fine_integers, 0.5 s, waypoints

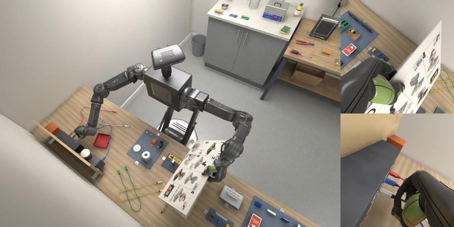R 608 -444 61, 24 -23 -94, 2 -97 24, 0, tips 17 41 106, 19 51 107, 7 45 63, -10 42 56, -22 42 51. L 413 503 404, 22 -66 -72, -49 -71 50, 0, tips 22 -46 121, 23 -59 124, 6 -52 122, -10 -43 56, -22 -42 51. Base. Camera 680 542 1364, -41 -34 -85, -57 82 -5
60765,-44403,6129,28758,664,3522,0,1747,4140,10578,1936,5060,10697,657,4482,6255,-1037,4225,5623,-2178,4158,5105,41333,50251,40417,23746,-5323,5136,0,2171,-4567,12067,2260,-5888,12405,609,-5184,12180,-1010,-4330,5605,-2201,-4189,5108,0,0,0

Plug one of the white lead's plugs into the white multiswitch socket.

61418,-44356,5958,28761,696,3528,0,2365,7041,7867,2744,2296,7911,652,4404,6312,-1066,4245,5601,-2103,4073,5168,41241,50261,40495,23706,-5309,5144,0,1824,-8610,8726,1889,-3297,11012,402,-3433,10997,-1009,-4385,5644,-2137,-4109,5180,-7,2,-5
